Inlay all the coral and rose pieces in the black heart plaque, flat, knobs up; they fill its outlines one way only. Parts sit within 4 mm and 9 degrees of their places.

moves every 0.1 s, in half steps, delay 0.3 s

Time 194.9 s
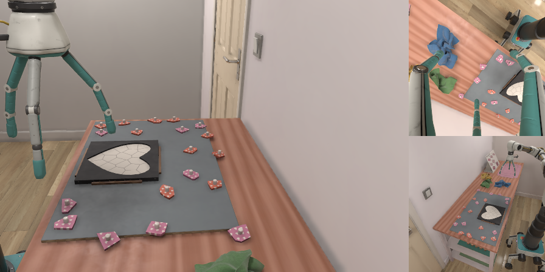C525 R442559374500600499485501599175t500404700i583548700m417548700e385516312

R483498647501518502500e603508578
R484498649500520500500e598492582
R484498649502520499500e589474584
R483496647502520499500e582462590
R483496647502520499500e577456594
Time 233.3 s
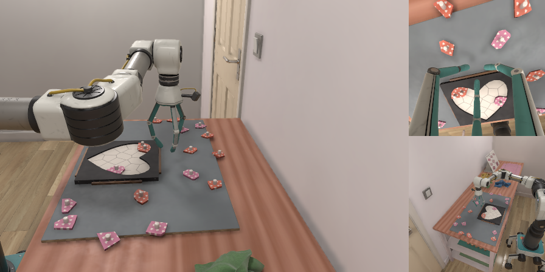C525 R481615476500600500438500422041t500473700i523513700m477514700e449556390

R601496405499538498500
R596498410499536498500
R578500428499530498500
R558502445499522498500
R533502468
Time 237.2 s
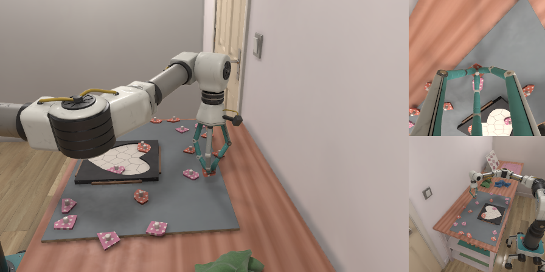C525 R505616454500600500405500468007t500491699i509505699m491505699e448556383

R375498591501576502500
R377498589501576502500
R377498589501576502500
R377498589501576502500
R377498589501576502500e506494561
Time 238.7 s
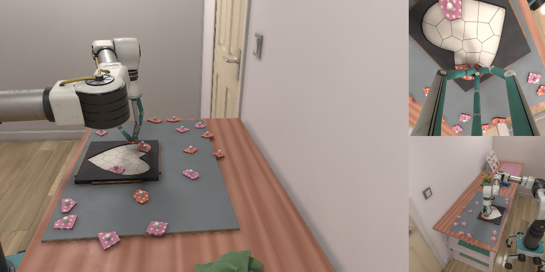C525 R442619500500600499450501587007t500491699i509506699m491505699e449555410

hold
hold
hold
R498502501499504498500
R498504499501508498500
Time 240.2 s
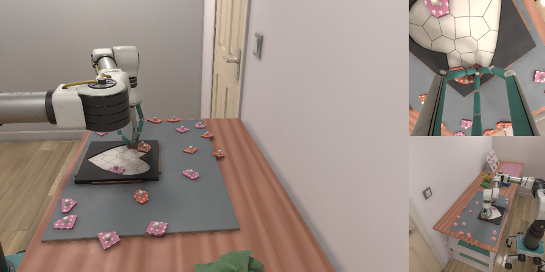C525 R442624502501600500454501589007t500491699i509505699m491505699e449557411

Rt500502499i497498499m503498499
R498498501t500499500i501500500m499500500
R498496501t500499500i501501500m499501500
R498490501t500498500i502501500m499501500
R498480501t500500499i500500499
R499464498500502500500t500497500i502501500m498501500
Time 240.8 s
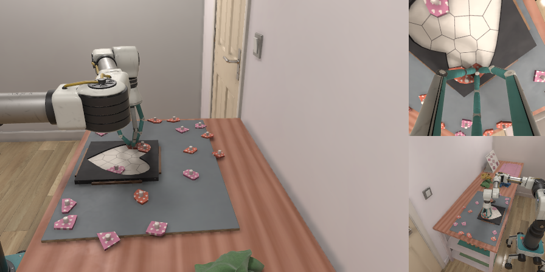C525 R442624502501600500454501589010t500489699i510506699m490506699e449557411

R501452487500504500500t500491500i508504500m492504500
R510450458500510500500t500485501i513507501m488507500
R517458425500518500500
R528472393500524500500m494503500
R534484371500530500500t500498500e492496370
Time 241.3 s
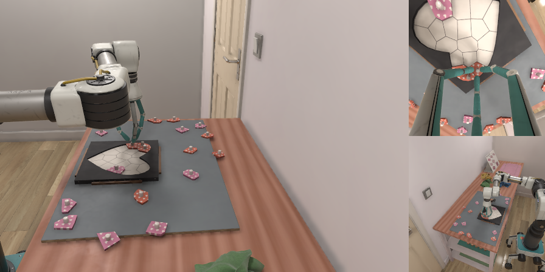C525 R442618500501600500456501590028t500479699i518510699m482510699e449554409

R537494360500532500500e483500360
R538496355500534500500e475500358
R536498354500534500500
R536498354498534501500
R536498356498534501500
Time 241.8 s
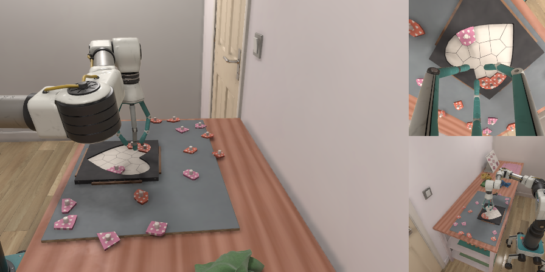C525 R450615475501600501475500597041t500473699i523513699m476513699e448553384

R536498356498532501500
R535498360498532501500
R533498367500530500500e438506390
R527500391500526500500e446504413
R520502420500520500500e459504438
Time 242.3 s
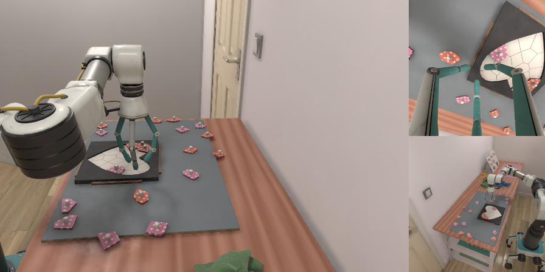C525 R458615446501600501497500600041t500473699i523513699m476513699e439555357

R512504453e474502464
Re487504483
R500500492
R498500499
hold
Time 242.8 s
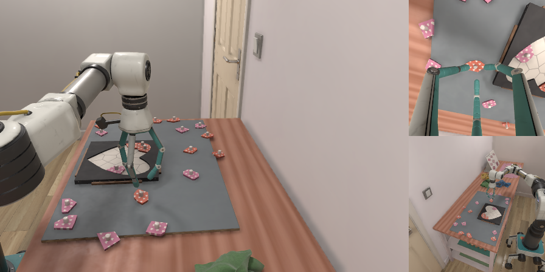C525 R462616430500600501510499599041t500473699i523513699m476513699e431555345

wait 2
R498508501t500505500i496498500m504498500
R498518501498500501500t500510500m508495500
R498532501t500504500i496498500m504498500
R501540502t500504500i496498500m504498500
R499542502i496498500m502499500
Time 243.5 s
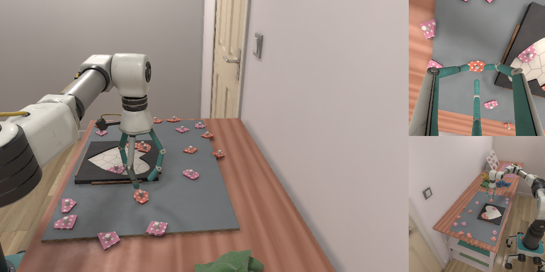C525 R462617430500600501510499599036t500476699i522512700m478512699e431556344

R498538501i497498499m503498499
R498528501t500506498i492495497m508495497
R498518501t500504500i496498500m503498500
Rt500503501
Rt500502501i499500502m500500502
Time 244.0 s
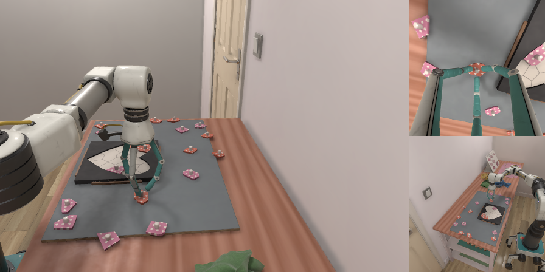C525 R463624430500600500510500599023t500482699i516509699m485509699e431559344

Rt500504501i497498501m502499501
Rt500505500i496498500m503498500
Ri496498500m504498500
Rt500504498i495497498m505497498
Rt500507497i490494496m510495496
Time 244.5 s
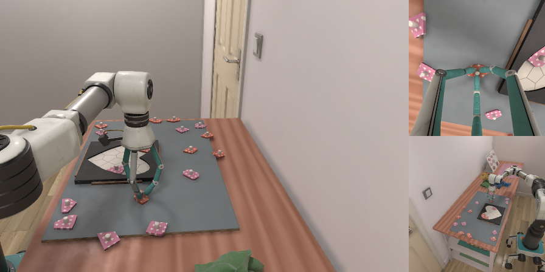C525 R463626430500600500510500599011t500489700i511506700m489506699e431560344

R496490501t500509496i487492494m512493495
R497478503t500507498i490494496m509495497
R497458505500492500500t500506498
R497440511500480500500
R496440524500452500500e510472514
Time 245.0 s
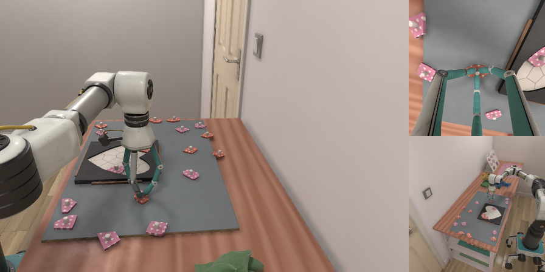C525 R463626430500600500510500599007t500491699i509505699m491505699e431560344

R493448535500424500500e517478526
R491466544500402500500e521486532
R489482551500390500500
R489492553500384500500
R490496554500380500500
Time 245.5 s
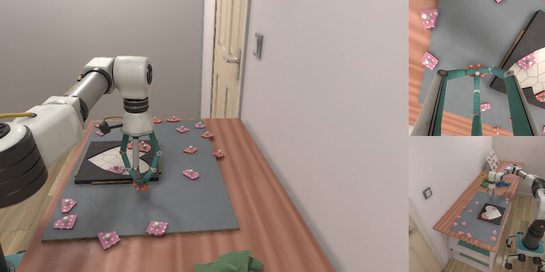C525 R462616433500600500483500598007t500491699i509505699m491505699e433555348

R490498554500380500500t500507498i489493496m510495496
R490498554500380500500t500508497i488492495m512494495e523504541
R490498554499380498500t500510496i487491494m513493494e521502542
R490496554499380498500e521502542
R489496553499378498500t500509497i486492494e520506542
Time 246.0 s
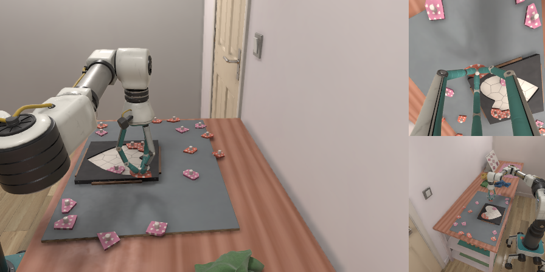C525 R460615444500600500417500556007t500491699i509505699m491505699e439556357

R489498553500378500500m512493495e520508542
R490498554500378500500e518508543
R490498554500380500500e518508543
R490500554502382499500e516510543
R491504550502388499500e515512540
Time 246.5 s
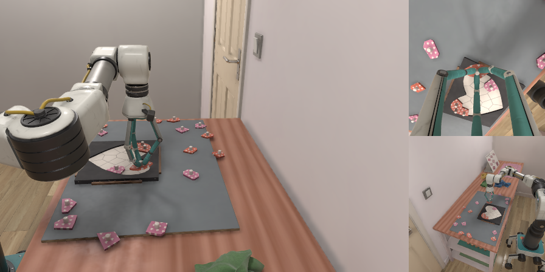C525 R459615454500600500403500476007t500491699i509505699m491505699e443557366

R490514542500406500500e511516534
R492524531500426500500e509518525
R493528520500452500500t500507498i488493495m510495496
R497528511t500506498i491494496m508496497
R497520505
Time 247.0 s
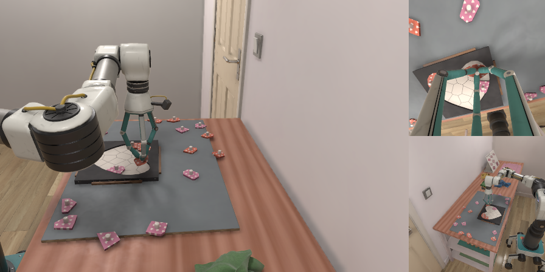C525 R457616464500600500445500416007t500491699i509505699m491505699e446558375

R497512503
R498506501i490494496
R498502501
hold
hold
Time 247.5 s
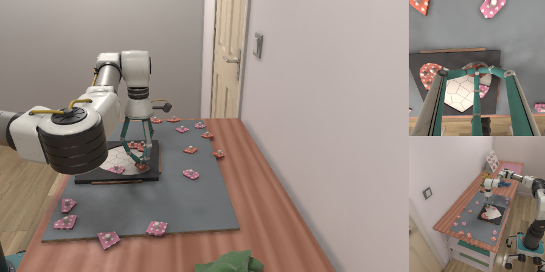C525 R457621466500600500459500409007t500491699i509505699m491505699e446561375

R499500502499500498500
R499504504497502497500
R499508504
R499510502497502497500
R502508501
R504506501499500498500
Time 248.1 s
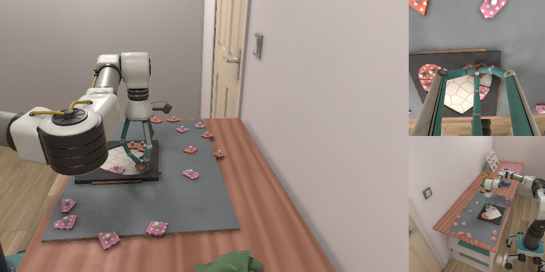C525 R457623466501600499458500409007t500491699i509505699m491505699e446561376

R504504501
R504502501
hold
hold
hold
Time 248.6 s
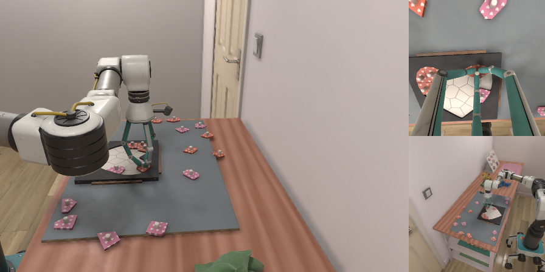C525 R458624466502600499458500409007t500491699i509505699m491505699e446562376

R499500502t500503499i495497498m505497498
Rt500499500i501500500m501500500
Ri501500500m499500500
R498494501t500498500i502500500m499501500
R498486501t500498500i502501500m498501500
R498474501t500499500i500500499m500499500
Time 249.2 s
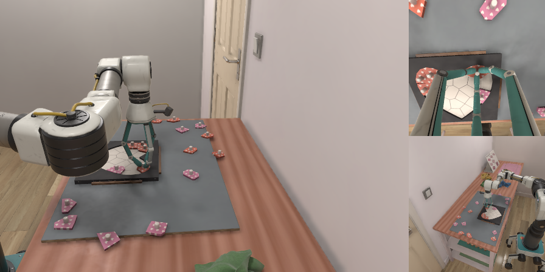C525 R458624466502600499458500409010t500490699i510506700m489506699e446562376

R497452505t500494500i505503500m496502500
R498432515t500489500i509505500m491506500
R497430542t500486500i512507500m488507500
R495442574i508505500m492505500
R495464605501500502500e516476601
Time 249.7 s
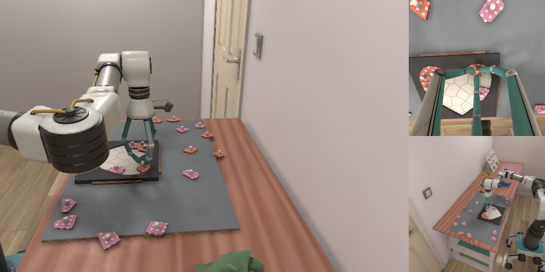C525 R459618466502600499458500409023t500482699i515509699m484509699e447559377

R496480625e514482616
R497490635
R495496638
R496498640
R496498640502500499500
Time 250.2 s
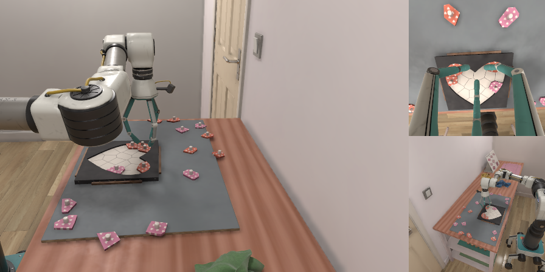C525 R458611486501600499458500409041t500473699i523514699m476514699e449554397

R495498636
R495498628e477492622
R495498605502500499500e477492599
R496496578
R496498547
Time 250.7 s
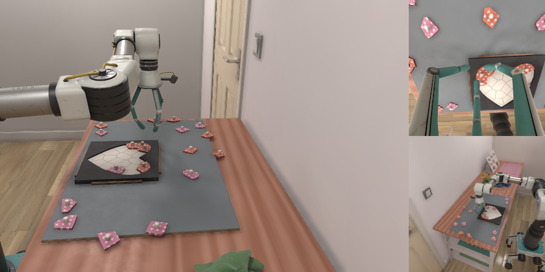C525 R458611513500600499458499409041t500473699i523514699m476514699e447553423

R498498523
hold
hold
hold
hold
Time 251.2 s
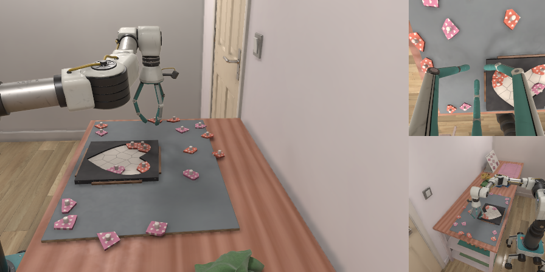C525 R457611523500600500458500409041t500473699i523514699m476514699e444552433

B501506498
B504516494
B507529490
B510540487
B512549485
B514555482
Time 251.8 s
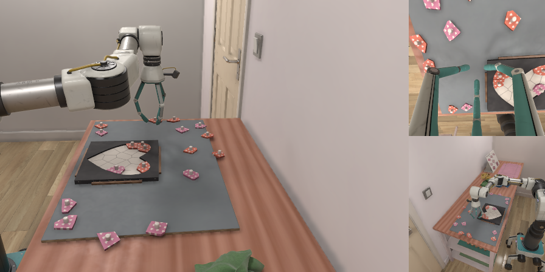C525 R459611526500600501457501410041t500473699i523514699m476514699e443552438

B515559480
B516561479
B516561479
B516560480
B515556481
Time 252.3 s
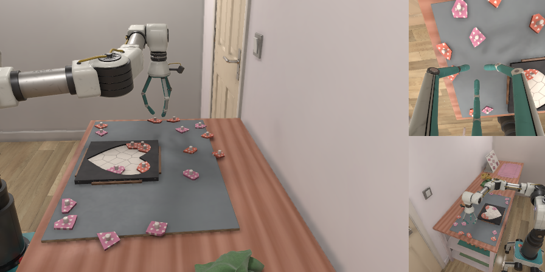C525 R462611550501600500450500413041t500473699i523514699m476514699e441552462

B513551483
B511543486
B508534489
B506523493
B503511496
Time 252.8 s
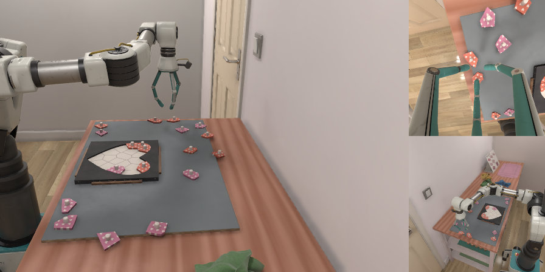C525 R468611570501600500445500417041t500473699i523514699m476514699e441552482

hold
hold
hold
hold
hold
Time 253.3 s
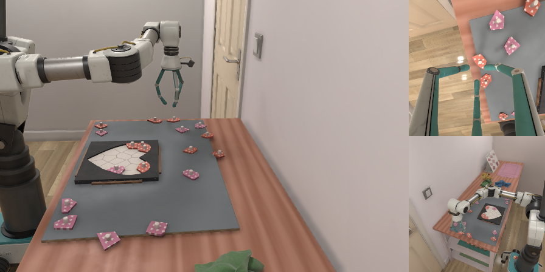C525 R469611573501600500443500418041t500473699i523514699m476514699e441552486

hold
hold
hold
hold
R499500496
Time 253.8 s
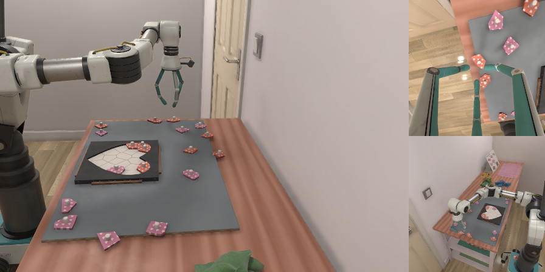C525 R469611574501600500443500418041t500473699i523514699m476514699e441552487

R499504490
R503510481
R504516474
R503520479
R501520487
R498516494
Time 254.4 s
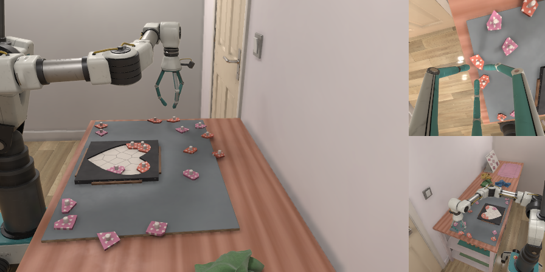C525 R470612571501600500443500418041t500473699i523514699m476514699e441553484

R499510498
hold
hold
hold
hold
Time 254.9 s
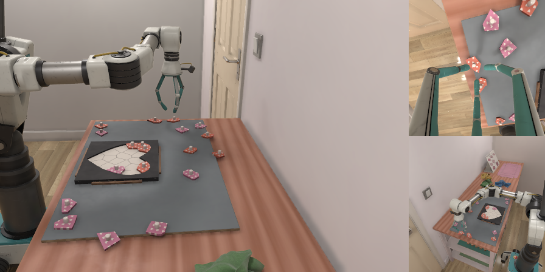C525 R470616569501600500443500418041t500473699i523514699m476514699e442555482

R500508506501500502500t500504500i496497500m504498500
R503520510t500510500i492495500m509495500
R506534513t500503500i495497499m505497499
R508542514i499500500m501500500
R505542511t500502500i498499500m502499500
R502538508t500505499i495497499m505497499
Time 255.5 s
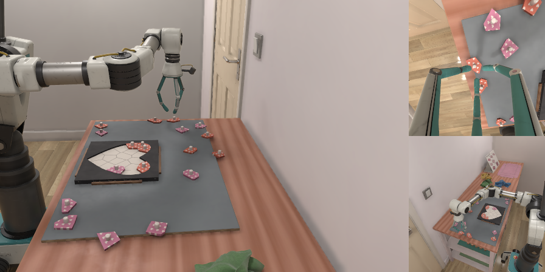C525 R471618570500600500443500418026t500480699i517510699m483510699e442557483

R499528502t500500501i499499500m500499500
R498518501t500503501i497498501m503498501
hold
Rt500506500i497498501
R499500502t500506500i495497500m505497500
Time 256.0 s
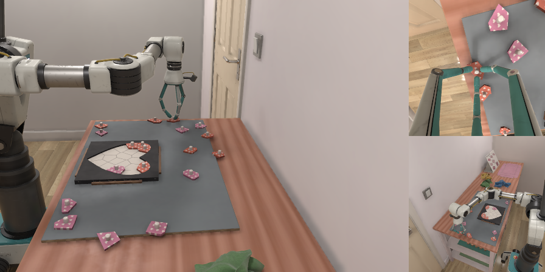C525 R472626571500600500443500418023t500481700i515509699m485509699e442561484

Rt500506500i495497500m505497500
Rt500501499i498499499m502499499
Rt500505498i493496497m506497497
Rt500509496i488493495m511494495
Rt500511496i486492494m513492494
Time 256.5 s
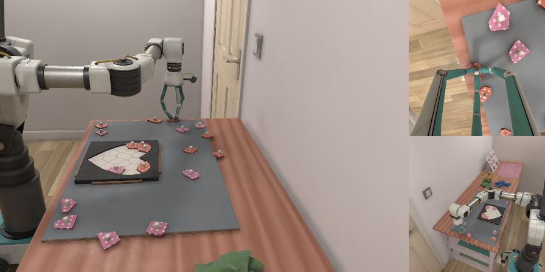C525 R472626571500600500443500418010t500489700i510506700m490505700e442561484

R496494501
R496486501
R497468497500504500500m513493495
R494448487500514500500e501470489
R490440463500536500500
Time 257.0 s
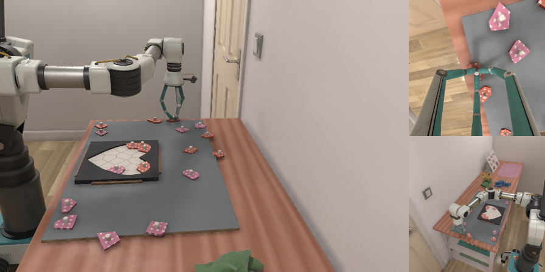C525 R472626571500600500443500418007t500490698i508505699m491505699e442561484

R483442430498564501500
R478458400498592501500
R475474381498610501500e499494378
R471486369498620501500e492498368
R470494365498624501500e485500365
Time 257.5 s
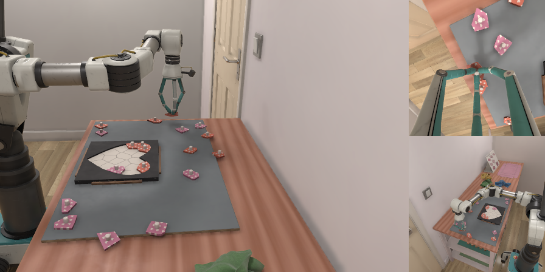C525 R470616562500600500422500438007t500490698i508505699m491505699e442556475

R468496366498626501500e477502367
R468498366498626501500e470502369
R468498366498626501500e461500370
R468498366498626501500e456500373
R469498368498626501500e448500375
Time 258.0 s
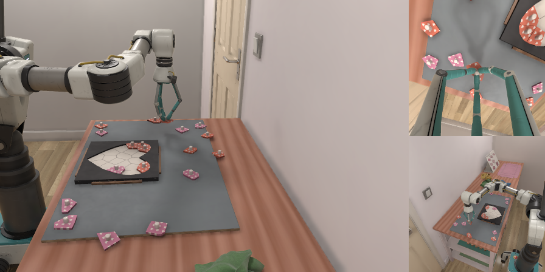C525 R465615535500600500401500516007t500490698i508505699m491505699e440556448

R471498367499626502500e441500377
R469496368499626502500e433498379
R468496366498628501500e426500383
R468498366498628501500e418500387
R468498366498626501500e411500391
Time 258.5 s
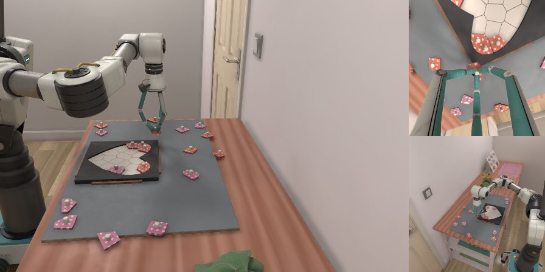C525 R460615508500600500448500586007t500490698i508505699m491505699e429555423

R469498368498626501500e407502398
R471498367498626501500e400502402
R471498369500624500500
R470500369500622500500
R472504385498610501500
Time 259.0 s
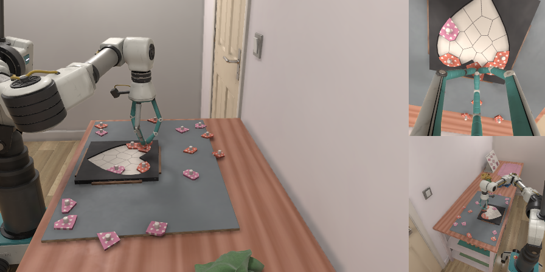C525 R454615481500600500532500595007t500490698i508505699m491505699e412555401

R477510407498590501500
R485514436498562501500
R490516463498536501500
R493514483
hold
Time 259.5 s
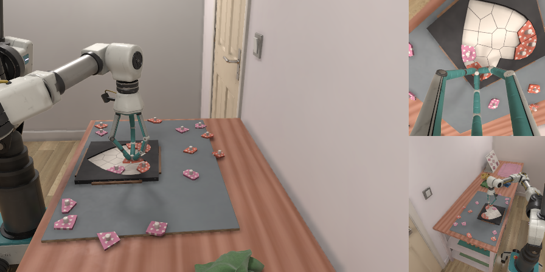C525 R450617459500600500586500551007t500490698i508505699m491505699e394557388

R498504501
hold
hold
hold
hold
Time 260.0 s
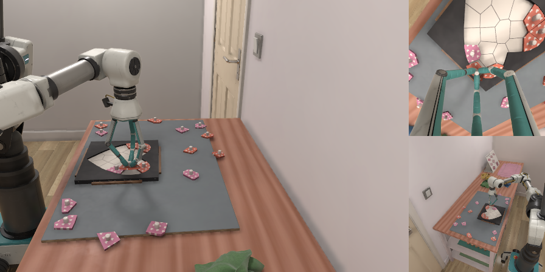C525 R450619457500600499589501545007t500490698i508505699m491505699e392557387

hold
hold
R497496505
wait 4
R499502504504500499500t500509497i487491494
R500506506506500498500
R498514507
R497518505504500499500
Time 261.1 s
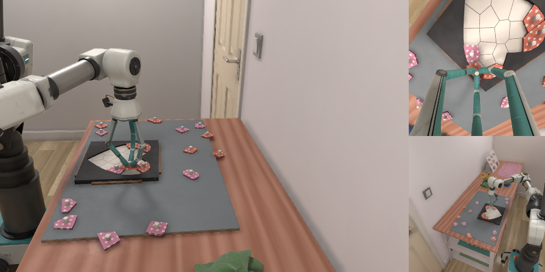C525 R450619457500600499589501545007t500490698i508505699m491505699e393557387

R497516503
hold
hold
hold
hold
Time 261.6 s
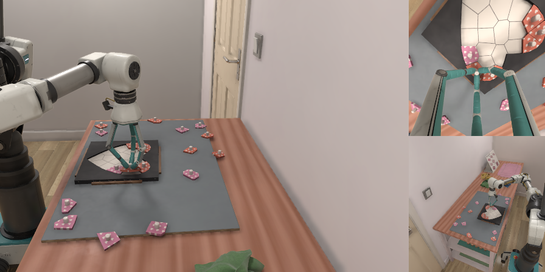C525 R450622458500600503589499545007t500490698i508505699m491505699e391559386

R498500501500502500500
R498502501500504500500
R498504501
R498506501
R498506501
R498504501
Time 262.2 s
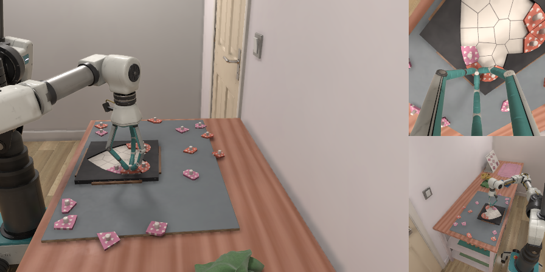C525 R450623458500600503590499544007t500490698i508505699m491505699e391559386

R500502500
R500502500
hold
R499500502
hold
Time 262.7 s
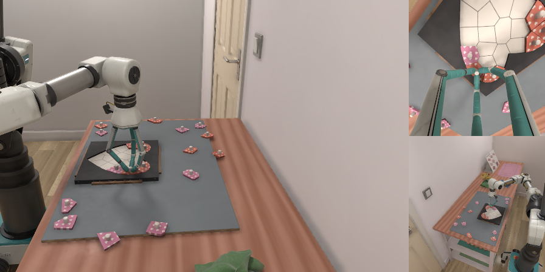C525 R450624458500600503590499543007t500490698i508505699m491505699e391559386

hold
hold
R499500502
hold
Ri486492494m512493495
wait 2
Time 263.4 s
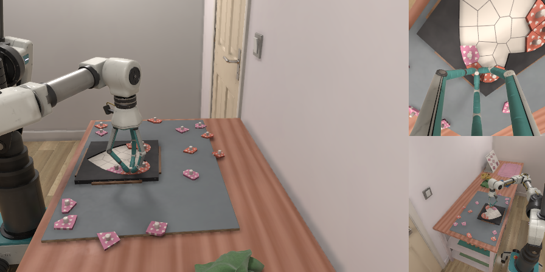C525 R450624458500600503590499543009t500489699i509505699m491505699e391559386

Rt500504499i493496497m506496498
R498498501t500499500i500499500m500500501
R498496501i501500500m499501500
R498494501t500499500i501501500m499501500
R499490502t500498500i502501500m498501500
R499480502t500501500i499500500m500500499
R500464506t500495500i505503500m496503500
R506450513500496500500t500489500i510506500m490506500
R524450537500488500500t500486500i512507500m488507501e542480524
R547456562500478500500i509505500
R567472588498470501500
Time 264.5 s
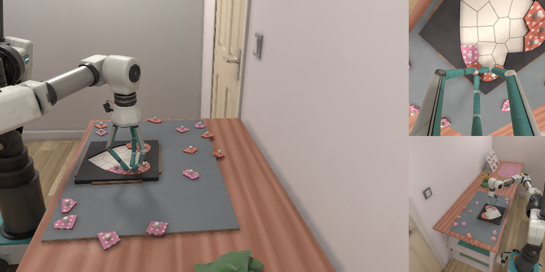C525 R450621458500600503590499543017t500485699i513507699m487507699e392558386

R580484605498464499500m498501500
R584492614498460499500
R587496618499458498500
R588498620499458498500
R590498619499458498500e591496608
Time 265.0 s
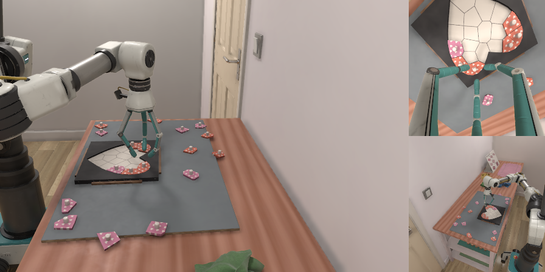C525 R461615472499600502581499558041t500473699i524514699m477513699e410555400

R590498619499458498500e585494616
R590496619499458498500e577494620
R588496620499458496500e571496626
R588498620499460496500e565498634
R590498619499460496500e556498640
